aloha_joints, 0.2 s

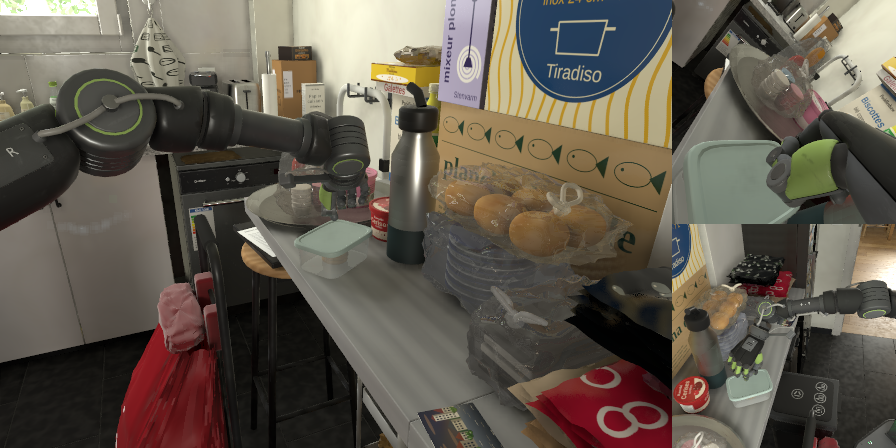R joints 116 11 -43 49 -96 59 91, 657 -346 1011, 19 0 -98, 88 44 17, 0, tips 34 58 81, 20 59 111, 6 52 80, -13 49 78, -31 47 76. Torso joints 777. Camera -65 -634 1320, 86 34 -38, 37 -93 0
[2.016, 0.198, -0.747, 0.847, -1.683, 1.032, 1.590, 0.00, 0.034, 0.058, 0.081, 0.020, 0.059, 0.111, 0.006, 0.052, 0.080, -0.013, 0.049, 0.078, -0.031, 0.047, 0.076, 0.777]

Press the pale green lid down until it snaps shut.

[2.016, 0.199, -0.747, 0.847, -1.683, 1.032, 1.590, 0.00, 0.025, 0.048, 0.078, 0.020, 0.055, 0.110, 0.006, 0.050, 0.074, -0.012, 0.046, 0.064, -0.028, 0.044, 0.059, 0.777]
